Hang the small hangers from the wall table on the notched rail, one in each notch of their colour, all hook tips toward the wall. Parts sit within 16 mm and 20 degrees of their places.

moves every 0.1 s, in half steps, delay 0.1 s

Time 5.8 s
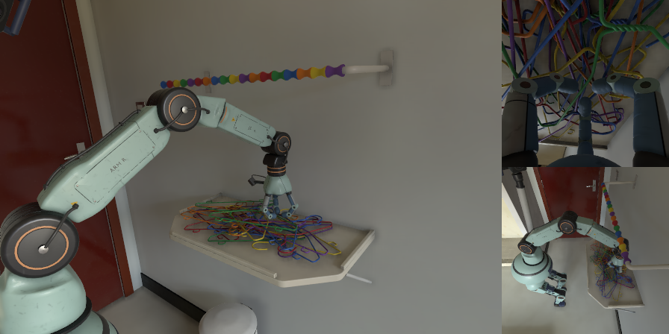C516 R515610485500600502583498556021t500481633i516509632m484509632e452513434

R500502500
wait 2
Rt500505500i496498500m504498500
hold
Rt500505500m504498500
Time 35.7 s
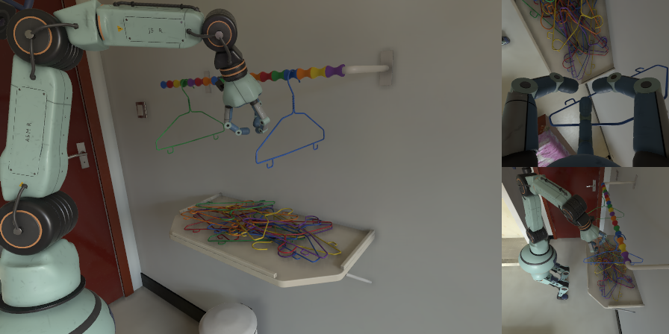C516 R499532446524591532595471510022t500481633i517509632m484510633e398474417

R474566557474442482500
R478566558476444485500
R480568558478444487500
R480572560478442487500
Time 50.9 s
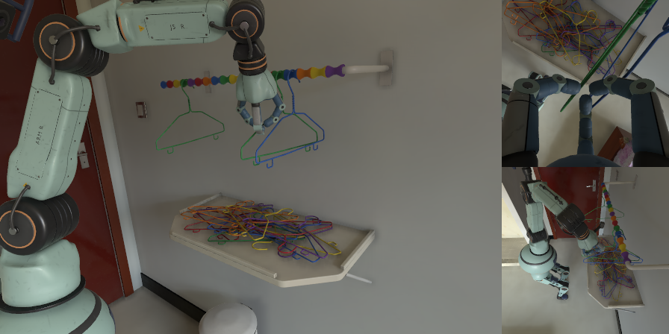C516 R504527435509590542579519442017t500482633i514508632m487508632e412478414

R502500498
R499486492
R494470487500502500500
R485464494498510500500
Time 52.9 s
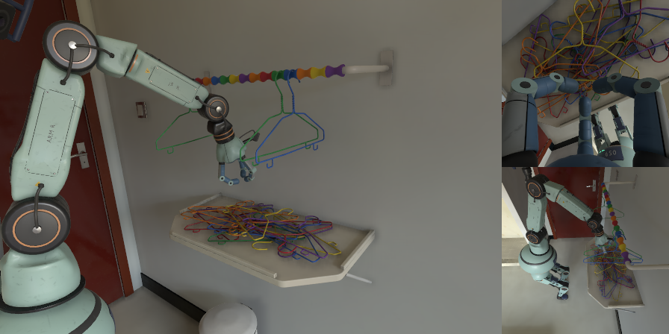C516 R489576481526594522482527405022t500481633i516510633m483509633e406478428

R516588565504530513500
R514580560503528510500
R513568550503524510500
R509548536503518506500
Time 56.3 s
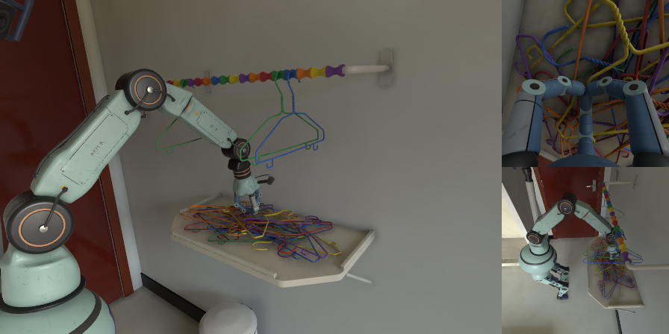C516 R494613506517597516440522424002t500490633i507505633m494505634e429501451

R500490498504500501500t500506497
R499486496504500501500t500506496i493495494m508494494
R499480494504498501500
R497474490506496503500t500507495i492494492m509493492
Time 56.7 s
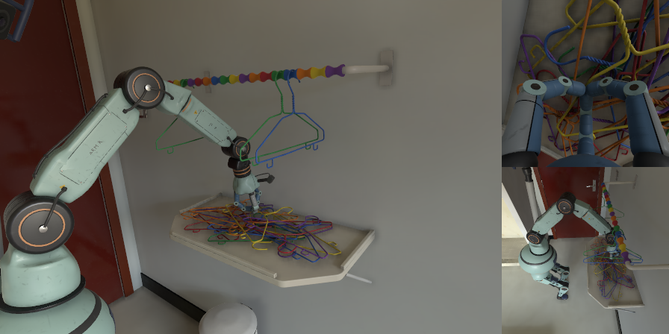C516 R494610505516597518439524424001t500491633i507505633m494505634e428500450

R493464479508494501500
R488458466510492499500t500508495i490493492m510493491
R479452445510488497500t500509494i490493491m511492490
R472448426509484495500i489492490m511492490
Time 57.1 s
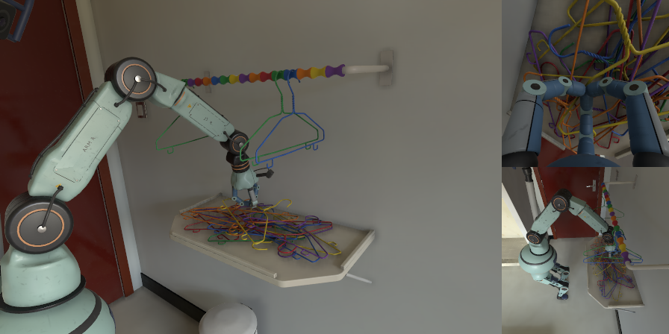C516 R492603501515596524443528423001t500491633i507505633m494505633e425494444

R467448417507482493500
R467450415507480491500t500510493i488491489m512491488
R465452413507478491500
R464454410505478491500t500511492i487491488m514490487
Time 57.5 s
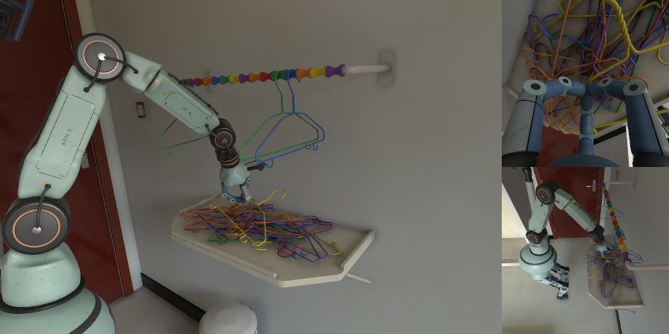C516 R485592483517593533455537418001t500491633i506505633m494505633e413482430

R466458409505476491500i486490487
R468460409503476490500t500512492m515489486
R468464407501474490500t500512491i485490486m515489485
R470466405499474490500
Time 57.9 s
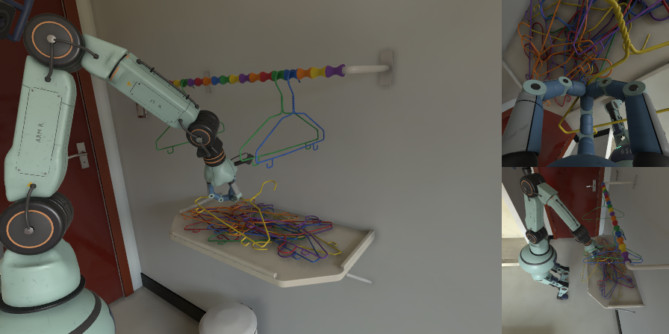C516 R478582464518590540473544414000t500491633i506505633m495505633e399475420

R477474416497476492500t500513490i484489484m516488483
R481482429495478493500
R487488444493482493500t500514489i483488483m517488482
R491492458495486495500
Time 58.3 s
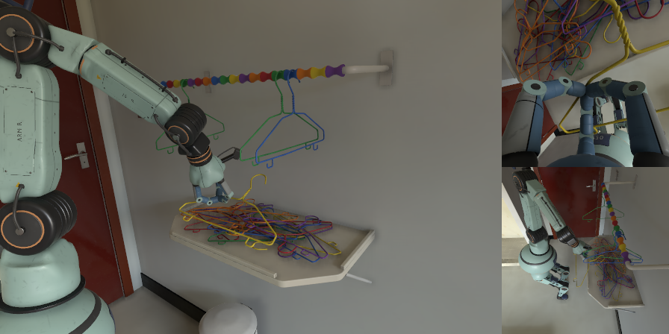C516 R472576445518589542492544411000t500491632i506505633m495505633e389473416

R497496479t500515489i482488482m518487481
R501500494t500516488i482487481m519487480
Ri481487480m519486479
R500500500498500500500
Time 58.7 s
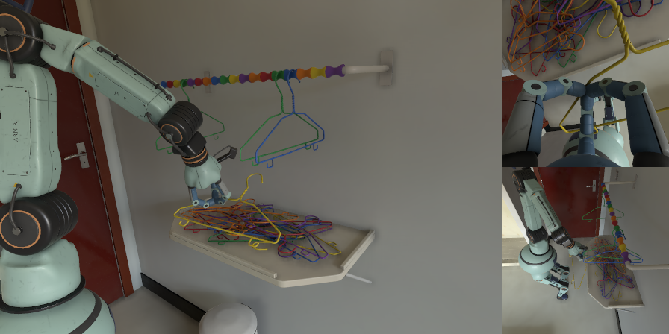C516 R471575440517589542499542409000t500492632i506506633m495506633e387472416

Rt500517486i480486478m520486477
hold
R500500500t500516488i481487481m519486480
R493498491500494502500t500512491i486490486m515489485
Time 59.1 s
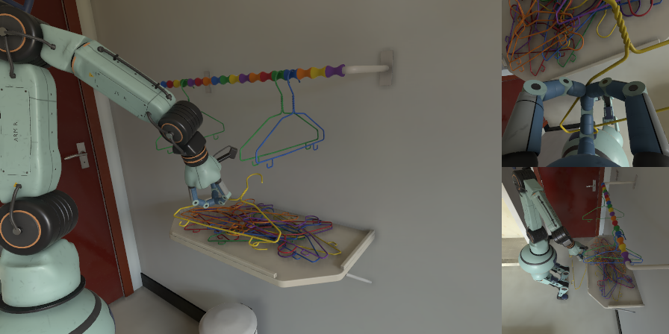C516 R471575440517590541499542409000t500492632i506506633m495506633e387472416

R485494480498488502500t500509494i489491490m511491489
R478492467496484501500t500508495i491493492m509492491
R474492452494478503500t500506496i493494493m507493493
R485494433492474503500t500505497i494495495m506494494
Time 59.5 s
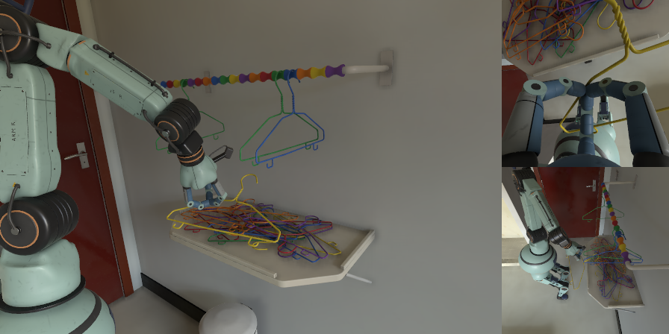C516 R467574434512591540507540409000t500492633i506506633m495506633e386472416

R501496419488470502500i495495495m505494495
R520498414480468499500t500504498i496495496
R534498412474466497500i496496496m504495496
R540492415471466492500i497496496
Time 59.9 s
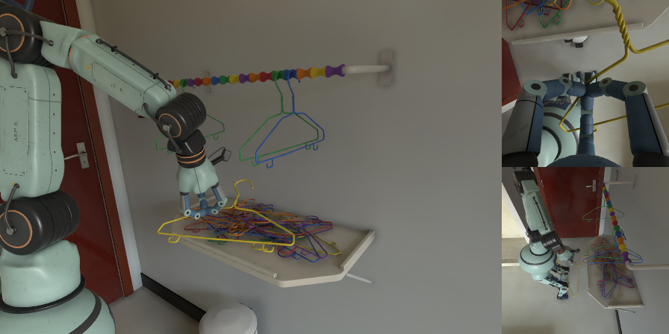C516 R468573417504595531528529409000t500491633i506506633m495506633e390473416

R541486417469468488500t500503498
R543480419472468486500i497496497m503495496
R545474421474468484500
R544472427478470485500
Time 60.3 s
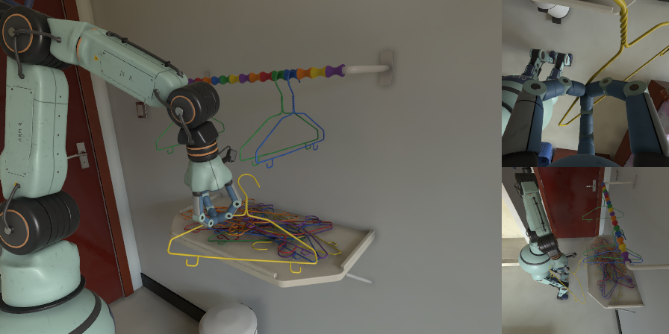C516 R477569398506599513552508415001t500491633i507505633m494505634e396474414

R543470435480472485500
R538472443484476486500
R533476450486478486500m503496497
R528478457489482488500
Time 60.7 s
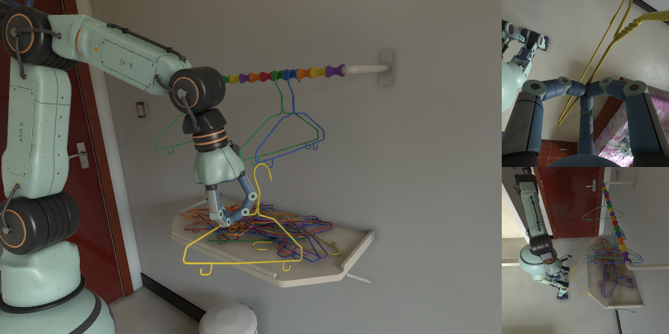C516 R486563384516599502568491427001t500491633i507505633m494505634e399474412

R523480465491486491500
R520486474493488493500
R515490482493492495500
R508494489496496497500
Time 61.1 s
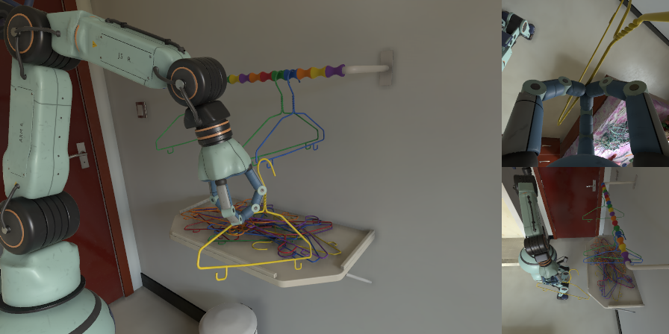C516 R491559377522598498574482436001t500491633i507505633m494505634e401474411

hold
hold
hold
R502500502504500501500t500507496i492494493m508493493
R505498505510498499500t500513491i485490486m515489485
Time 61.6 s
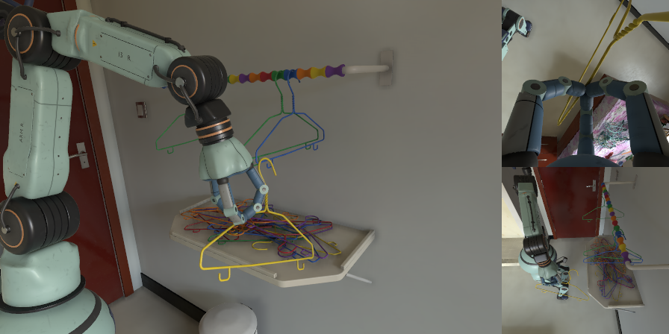C516 R492559376522597497575481436001t500491633i507505633m494505634e401474411

R509498507514496500500t500517486i479486478m521486477
R509496509518496500500t500517486
R512496514524496501500
R516494518530496500500
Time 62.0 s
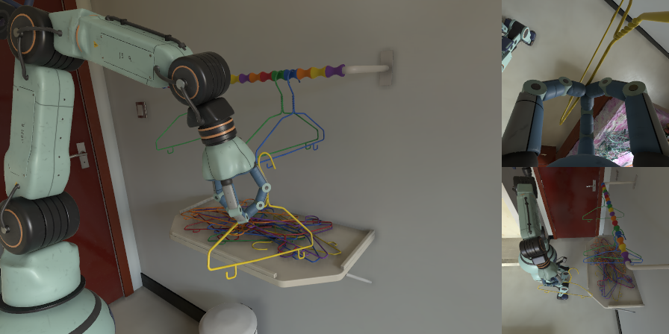C516 R493558378522597507576487437000t500492632i506505633m495506633e404475409

R521492521532496500500
R525490526534494501500
R533486537532494500500
R542480548526496499500
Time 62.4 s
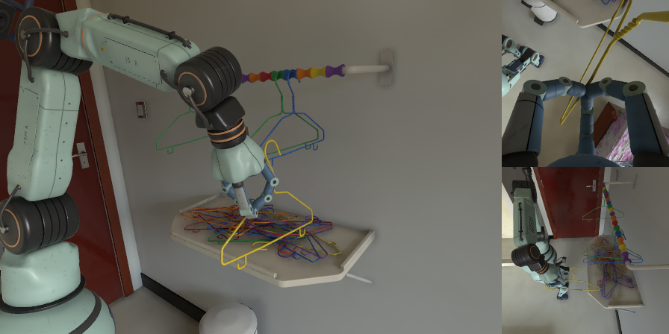C516 R497556383521593530579503438000t500492632i506505633m495506633e411477404

R549470559514498500500
R550460563
R548446561
R541434552
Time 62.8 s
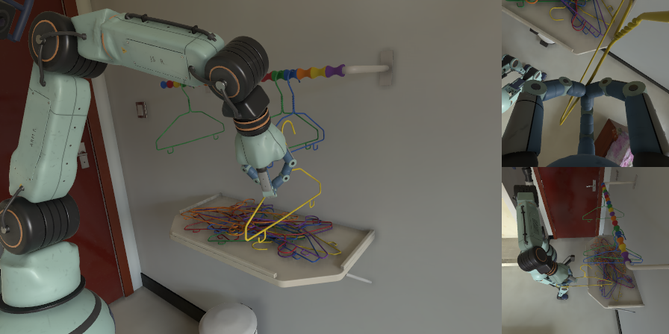C516 R508550396520589541580510440000t500492632i506505633m495506633e417479404

R533426541
R529420536
R526418532
R523420527
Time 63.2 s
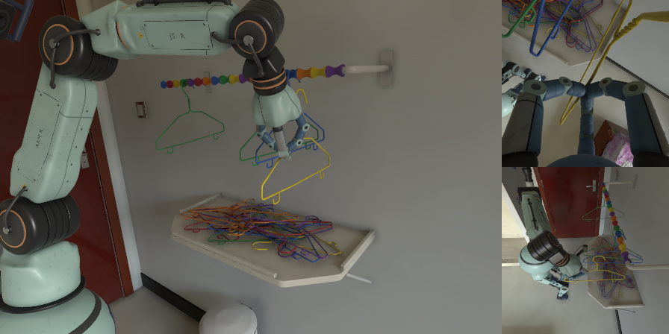C516 R516534406520589541580510440000t500492632i506505633m495506633e420481405

R525426527
R526440532
R529462536
R531482538
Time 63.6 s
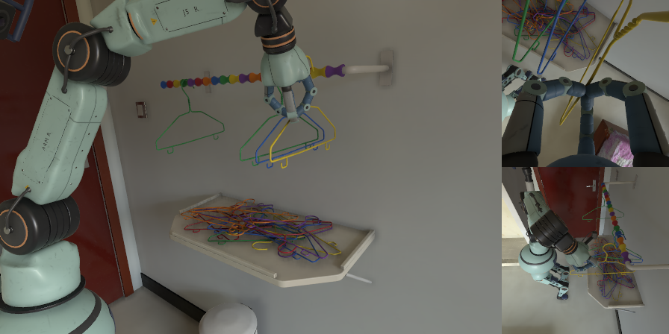C516 R521518412520589541580510440000t500492632i506505633m495506633e427485404

R529506536
R526522530
R517528522
R510528513
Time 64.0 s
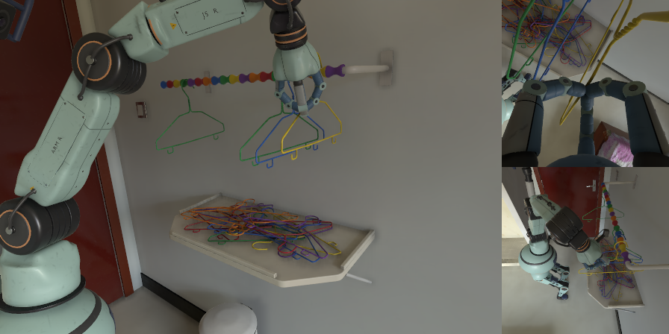C516 R527518420520589541580510440000t500492632i506505633m495506633e433489406

R505524507
R503520504
R502514502
R502510500
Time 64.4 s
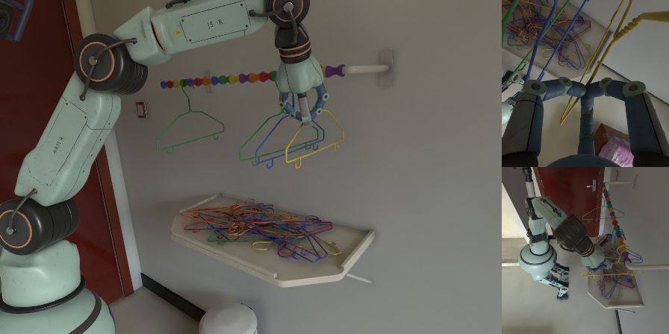C516 R529523422520589542580510441000t500492632i506505633m495506633e433489407

hold
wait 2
Rt500515488i482488481m518487480
R500502500t500505494i492494490m507493490
R502502500t500494499i505501498m494501498
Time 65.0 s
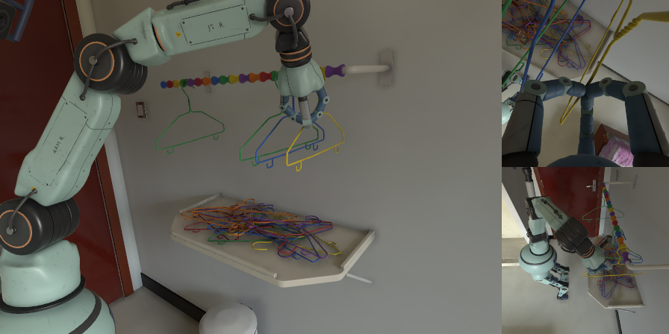C516 R529524422520589542580510440000t500492632i506505633m495506633e433489407

Rt500490501i510504500m489504500
R502502498t500489502i511505501m489504501
R502502498t500493502i507504502
Rt500498500i503501501
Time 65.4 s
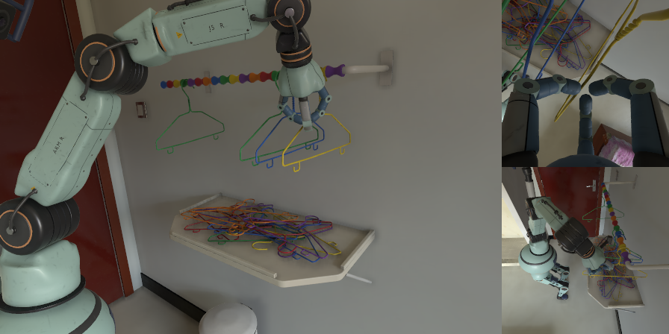C516 R529525422520589542580510440016t500483633i513508632m487508632e433489407

R500498498
R497484492
R490470485500498500500t500501500
R475466476498488498500
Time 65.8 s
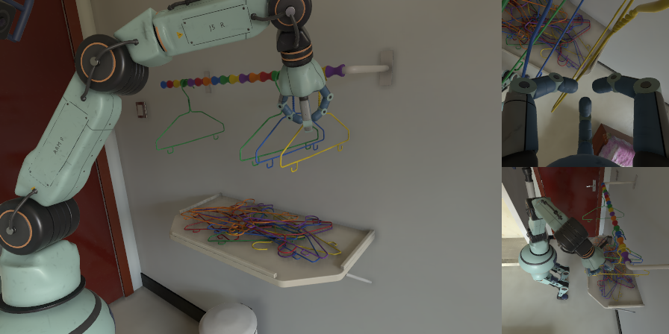C516 R529524421520589542580510440022t500481633i516509633m484509633e433489406

R455474472497474494500
R435500475496460487500
R420526483496450485500
R413540490494448483500
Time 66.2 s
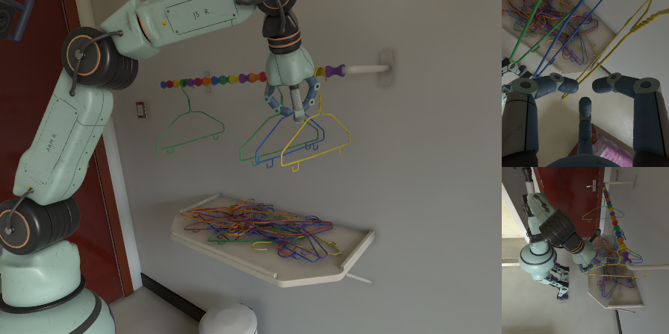C516 R520519416517589543590504456022t500481633i516509633m484509633e427485405

R411546498492448483500
R408552506490448483500
R408556512490450485500
R411558518488452486500
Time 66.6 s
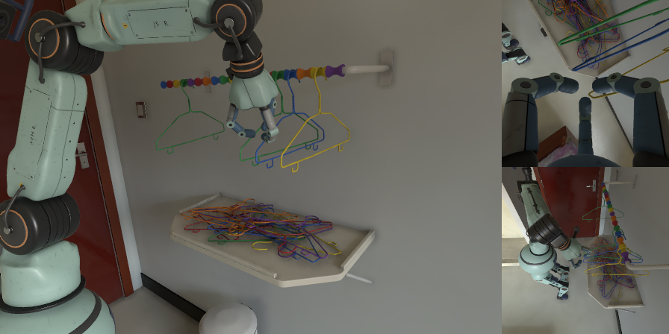C516 R500530415512589544599489494022t500481633i516509633m484509633e409477410

R416564523486452486500
R423570534483450488500
R433574546483450492500
R450576560480452495500
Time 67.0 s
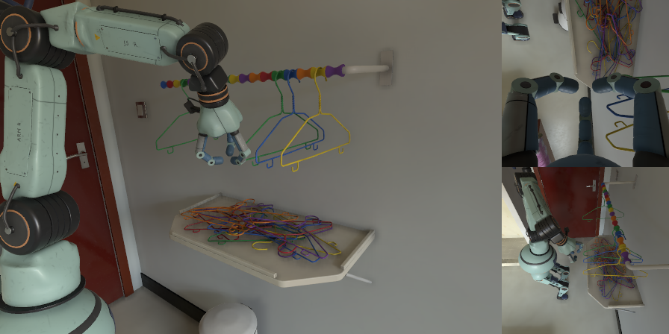C516 R481544420507592538593480532022t500481633i516509633m484509633e394473415

R464576572478452499500
R485574583478454501500
R504572589478454501500
R526564590479458503500
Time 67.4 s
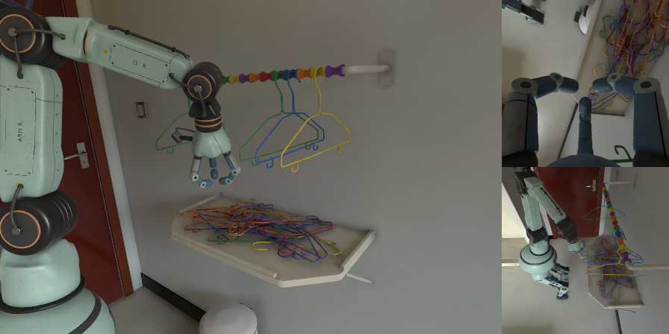C516 R473561435497597524574486566022t500481633i516509633m484509633e393473416

R542564592479462503500
R559564589479466505500
R570564582481470506500
R576566577481474506500
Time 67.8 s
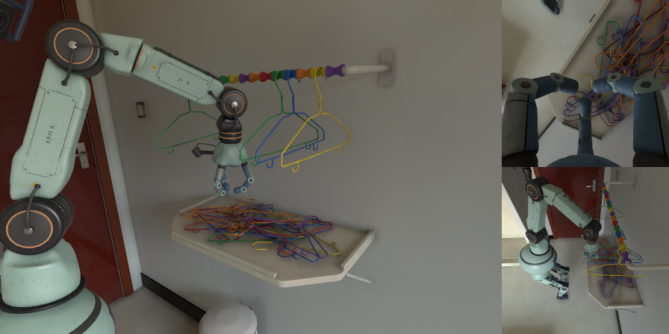C516 R481575454490599505552501586022t500481633i516509633m484509633e412480425

R577564571483476506500
R576564565485478504500
R577566561485482504500
R570562552487484504500
